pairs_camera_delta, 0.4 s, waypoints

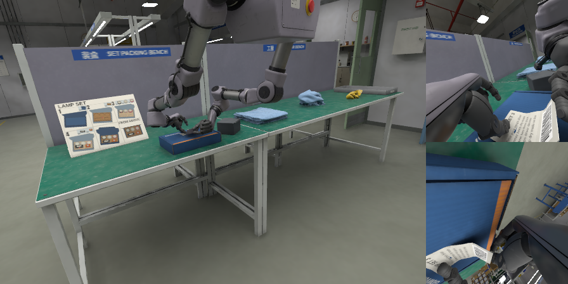R -93 -62 1158, -93 34 -14, 36 79 -50, 0, tips 13 39 123, 21 55 126, 5 44 69, -11 41 61, -27 38 56. L -159 -78 1251, 51 57 64, -4 76 -65, 26, tips 18 -19 124, 23 -76 125, 5 -44 74, -11 -40 66, -27 -37 60. Base. Camera 410, -7 -94 -33

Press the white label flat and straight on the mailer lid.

R: position x=+2 y=-1 z=-3 grip=+19 thumb thumb_x=+1 thumb_y=-16 thumb_z=+0 index index_x=+2 index_y=+15 index_z=+1 middle middle_x=+0 middle_y=+0 middle_z=+4 ring ring_x=+0 ring_y=+0 ring_z=+5 little little_x=+0 little_y=-1 little_z=+3 | L: position x=+2 y=+4 z=+1 rotation rx=+0.0 ry=-0.3 rz=+0.2 grip=+10 thumb thumb_x=-10 thumb_y=+10 thumb_z=+1 index index_x=+0 index_y=+0 index_z=+0 middle middle_x=+0 middle_y=+0 middle_z=+0 ring ring_x=+0 ring_y=+0 ring_z=+0 little little_x=+0 little_y=+0 little_z=-1 | base forward=+0 left=+0 turn_left=+0.0
